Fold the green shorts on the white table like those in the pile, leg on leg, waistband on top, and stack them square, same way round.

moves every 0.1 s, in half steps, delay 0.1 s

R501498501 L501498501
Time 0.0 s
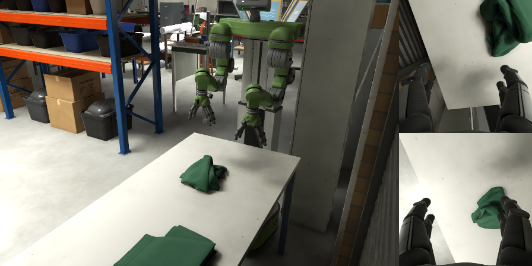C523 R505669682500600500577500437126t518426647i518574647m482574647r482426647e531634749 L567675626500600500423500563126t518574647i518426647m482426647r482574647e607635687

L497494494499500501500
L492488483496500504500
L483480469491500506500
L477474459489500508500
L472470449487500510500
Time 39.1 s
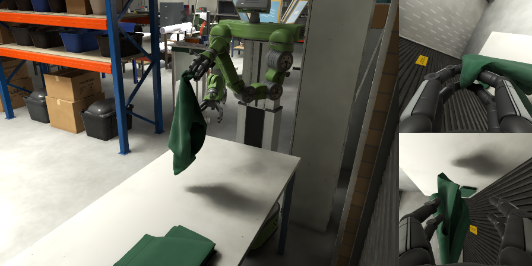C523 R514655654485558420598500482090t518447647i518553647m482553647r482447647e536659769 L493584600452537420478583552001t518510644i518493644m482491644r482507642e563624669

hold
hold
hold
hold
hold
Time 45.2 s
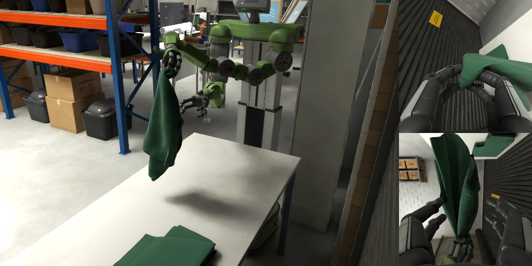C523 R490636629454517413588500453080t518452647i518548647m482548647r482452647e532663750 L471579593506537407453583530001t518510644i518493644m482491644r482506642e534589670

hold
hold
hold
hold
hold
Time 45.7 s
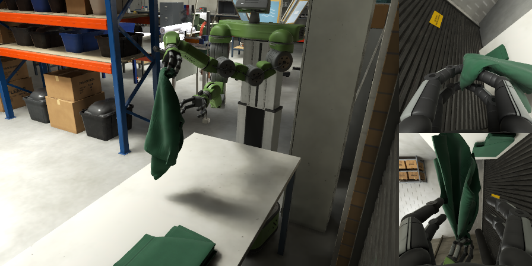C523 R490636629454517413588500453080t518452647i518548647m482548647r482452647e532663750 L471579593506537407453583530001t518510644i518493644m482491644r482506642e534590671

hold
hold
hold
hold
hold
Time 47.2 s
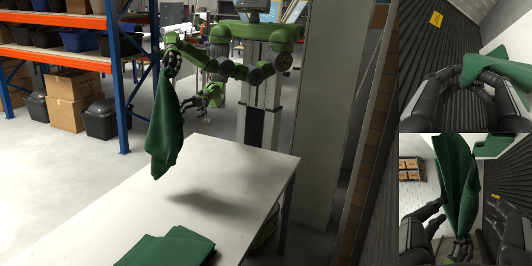C523 R490636629454517413588500453080t518452647i518548647m482548647r482452647e532663750 L471579593506537407453583530001t518510644i518493644m482491644r482506642e534590671

hold
hold
hold
hold
hold
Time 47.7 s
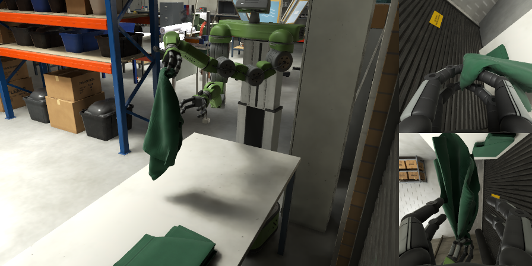C523 R490636629454517413588500453080t518452647i518548647m482548647r482452647e532663750 L471579593506537407453583530001t518510644i518493644m482491644r482506642e534590671

hold
hold
hold
hold
hold
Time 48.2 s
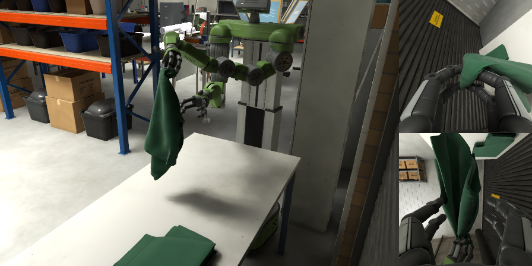C523 R490636629454517413588500453080t518452647i518548647m482548647r482452647e532663750 L471579593506537407453583530001t518510644i518493644m482491644r482506642e534590671

hold
hold
hold
hold
hold
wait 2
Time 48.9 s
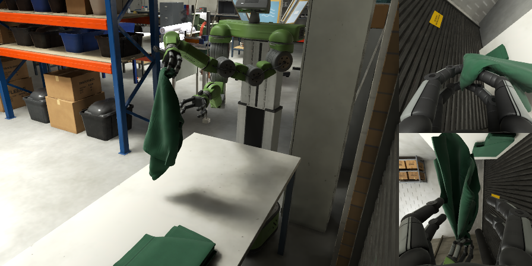C523 R490636629454517413588500453080t518452647i518548647m482548647r482452647e532663750 L471579593506537407453583530001t518510644i518493644m482491644r482506642e534590671

hold
hold
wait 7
R501496496t500499500
R499492490500498500500t500498500i500502500m500502500r500498500
R496490484
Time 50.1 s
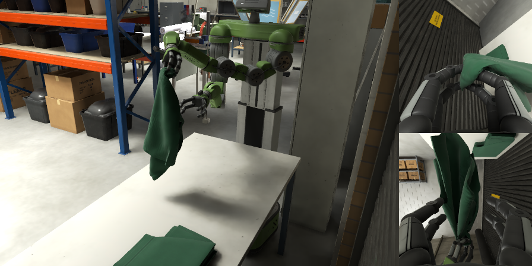C523 R490636629454517413588500453080t518452647i518548647m482548647r482452647e532663749 L471579593506537407453583530001t518510644i518493644m482491644r482506642e534590671

R495488480499498501500t500497500i500503500m500503500r500497500
R493486476499498501500
R492486474t500498500i500502500m500502500r500498500
R491486473499496501500t500498500i500503500m500502500r500497500
R493490473i500502500m500502500r500498500
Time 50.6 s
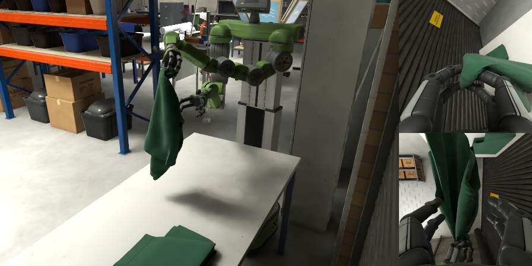C523 R488633623455516412589500455086t518449647i518551647m482551647r482449647e531662743 L471579593506537407453583530001t518510644i518493644m482491644r482506642e534590671

R492492474t500497500i500503500m500503500r500497500
R492492474500498500500
R491494473500496500500t500497500i500503500m500503500r500497500
R491494473
R491498473t500499500
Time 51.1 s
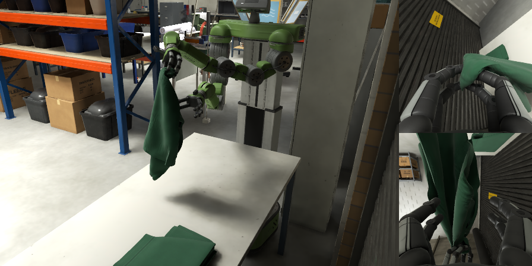C523 R484631615458516411591500458094t518445647i518555647m482554647r482445647e528660736 L471579593506537407453583530001t518510644i518493644m482491644r482506642e534590671

R491500473
R491498473499500501500
R491500473
R491500473
R491498473
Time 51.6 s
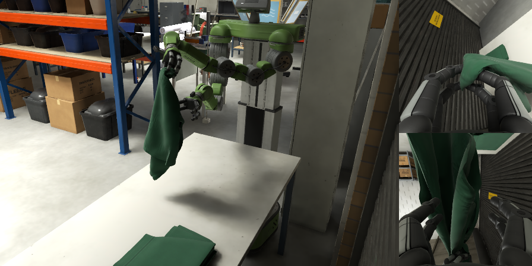C523 R481631607458515410591500458095t518445647i518555647m482555647r482445647e526659729 L471579593506537407453583530001t518510644i518493644m482491644r482506642e534590671

R492500474
R492500477
R495500483
R497500489
R500500494
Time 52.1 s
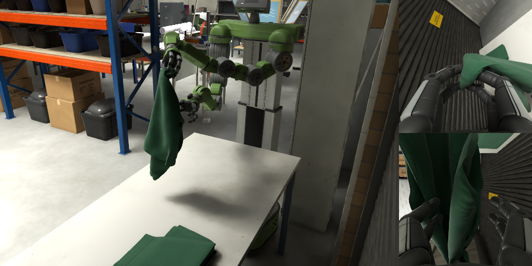C523 R478632601458515410591500458095t518445647i518555647m482555647r482445647e524657724 L471579593506537407453583530001t518510644i518493644m482491644r482506642e534590671

hold
hold
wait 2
R504500501t500504500i500498500m500498500r500502500
R504502501t500505500i500495500m500495500r500505500
R504504501t500515500i500480500m500480500r500520500
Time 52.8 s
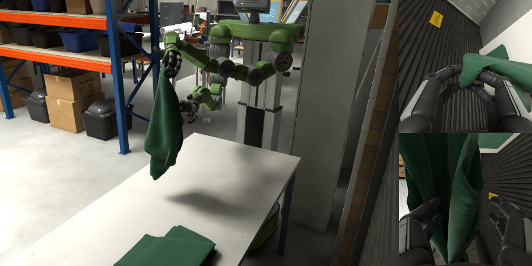C523 R478632600458515410591500458093t518446647i518555647m482555647r482445647e524657723 L471579593506537407453583530001t518510644i518493644m482491644r482506642e534590671

R503504503t500503500i500497500m500497500r500503500
R503506503t500505500i500496500m500496500r500504500
R503504503t500499499i500498499m500498499r500502499
R504504501t500506499i500496499m500496499r500504499
R504504501t500508500i500496500m500495500r500504500
